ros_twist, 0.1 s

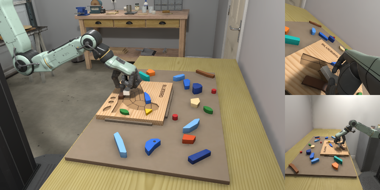R 616 -58 65, 3 0 -100, 100 -8 3, 8, tips 23 36 129, 24 73 131, 8 54 76, -14 51 68. Base. Camera 747 -948 509, -7 88 -47, 100 6 -4

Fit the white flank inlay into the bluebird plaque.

twist: {linear: {x: 0.004, y: -0.002, z: -0.018}, angular: {x: 0.00, y: 0.00, z: 0.00}}
gripper: {position: 0.000}
thumb: {thumb_x: 0.000, thumb_y: 0.000, thumb_z: 0.000}
index: {index_x: 0.000, index_y: 0.000, index_z: 0.000}
middle: {middle_x: 0.000, middle_y: 0.000, middle_z: 0.000}
ring: {ring_x: 0.000, ring_y: 0.000, ring_z: 0.000}
cmd_vel: {linear: {x: 0.000, y: 0.000}, angular: {z: 0.00}}
